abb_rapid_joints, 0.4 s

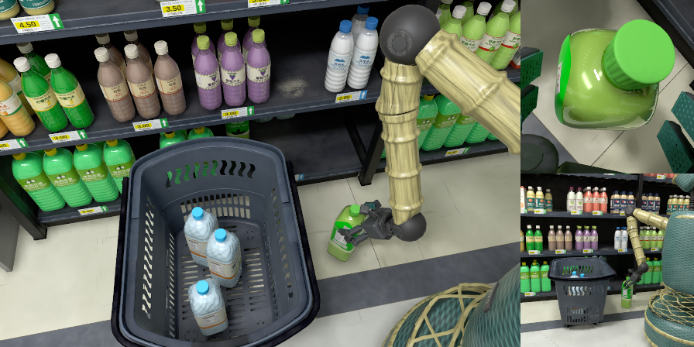R joints 111 8 11 138 22 66 -14, 519 -216 217, 57 -19 -80, -20 -98 9, 112. Torso joints 136. Camera 417 471 1353, 32 -48 -81, -83 -56 0
MoveAbsJ [111.1,7.8,11.3,138.2,21.5,66.2,-13.6], vmax, fine, tool0;
g_MoveTo 111.8;
Set_torso [136.0];

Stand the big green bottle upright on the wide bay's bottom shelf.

MoveAbsJ [99.9,8.9,7.1,134.7,2.6,84.9,-9.7], vmax, fine, tool0;
Set_torso [133.7];
